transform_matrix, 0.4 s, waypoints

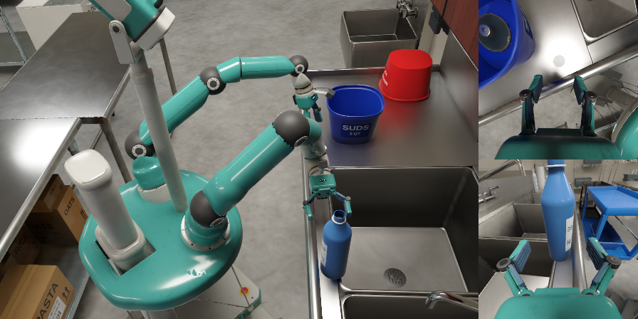R 297 -445 1011, -61 -78 -14, -79 61 0, 96. L 597 -122 996, 9 -29 -95, -95 -30 0, 56. Camera -282 -862 1902, 42 60 -68, 76 -65 -10
right matrix: -0.084 -0.789 -0.609 0.297 -0.106 0.615 -0.782 -0.445 0.991 -0.001 -0.136 1.011; gripper: 0.096
left matrix: 0.284 -0.954 0.091 0.597 -0.909 -0.298 -0.290 -0.122 0.304 0.000 -0.953 0.996; gripper: 0.056

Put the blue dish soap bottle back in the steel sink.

right matrix: -0.083 -0.787 -0.611 0.301 -0.105 0.617 -0.780 -0.439 0.991 -0.001 -0.134 1.013
left matrix: 0.284 -0.954 0.093 0.597 -0.909 -0.299 -0.290 -0.122 0.305 -0.002 -0.952 0.996
